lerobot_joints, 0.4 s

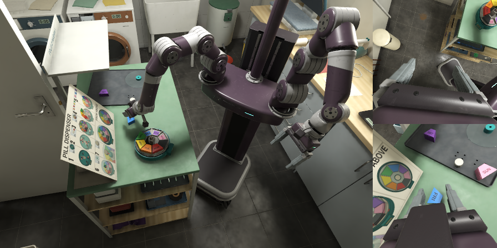R joints 24 37 40 85 95 -43 -26, 377 -495 82, -12 -69 -72, -98 18 -1, 54. L joints 32 2 -2 135 37 43 81, 350 259 308, 33 -28 -90, -64 -77 1, 94. Torso joints 796. Base. Camera 912 165 1009, -54 -30 -79, -54 84 4
{"right_j1.pos": 24.1, "right_j2.pos": 36.5, "right_j3.pos": 40.3, "right_j4.pos": 85.0, "right_j5.pos": 94.9, "right_j6.pos": -42.7, "right_j7.pos": -25.7, "right_grip.pos": 57, "left_j1.pos": 31.9, "left_j2.pos": 1.7, "left_j3.pos": -2.0, "left_j4.pos": 135.5, "left_j5.pos": 37.4, "left_j6.pos": 43.2, "left_j7.pos": 81.4, "left_grip.pos": 100, "t1.pos": 795.8, "forward.pos": 0.0, "left.pos": 0.0, "turn_left.pos": 0.0}

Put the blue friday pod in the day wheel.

{"right_j1.pos": 27.2, "right_j2.pos": 27.2, "right_j3.pos": 50.4, "right_j4.pos": 89.3, "right_j5.pos": 68.2, "right_j6.pos": -38.1, "right_j7.pos": -17.0, "right_grip.pos": 57, "left_j1.pos": 31.9, "left_j2.pos": 1.7, "left_j3.pos": -2.0, "left_j4.pos": 135.5, "left_j5.pos": 37.4, "left_j6.pos": 43.2, "left_j7.pos": 81.4, "left_grip.pos": 100, "t1.pos": 795.8, "forward.pos": -0.1, "left.pos": 0.0, "turn_left.pos": 0.0}
